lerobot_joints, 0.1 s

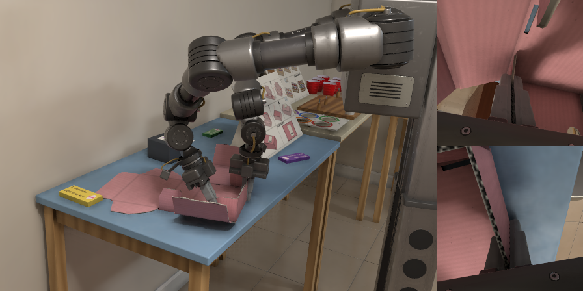R joints 75 -9 -121 91 -62 -16 103, 370 22 18, 2 0 -100, -100 4 -2, 3. L joints 81 8 -128 70 -65 32 -30, 438 166 50, -52 2 -85, -3 -100 0, 2. Torso joints 841. Base. Camera 203 1336 629, 18 -93 -33, -98 -21 5
{"right_j1.pos": 75.1, "right_j2.pos": -9.1, "right_j3.pos": -121.1, "right_j4.pos": 91.2, "right_j5.pos": -61.8, "right_j6.pos": -16.3, "right_j7.pos": 102.8, "right_grip.pos": 3, "left_j1.pos": 81.2, "left_j2.pos": 8.1, "left_j3.pos": -128.1, "left_j4.pos": 70.0, "left_j5.pos": -65.1, "left_j6.pos": 32.0, "left_j7.pos": -30.1, "left_grip.pos": 2, "t1.pos": 840.8, "forward.pos": 0.0, "left.pos": 0.0, "turn_left.pos": 0.0}

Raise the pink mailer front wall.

{"right_j1.pos": 74.3, "right_j2.pos": -10.5, "right_j3.pos": -119.8, "right_j4.pos": 88.3, "right_j5.pos": -62.6, "right_j6.pos": -14.7, "right_j7.pos": 104.9, "right_grip.pos": 3, "left_j1.pos": 81.8, "left_j2.pos": 7.0, "left_j3.pos": -130.4, "left_j4.pos": 68.4, "left_j5.pos": -64.7, "left_j6.pos": 31.8, "left_j7.pos": -34.4, "left_grip.pos": 0, "t1.pos": 840.5, "forward.pos": -0.2, "left.pos": 0.0, "turn_left.pos": 0.0}
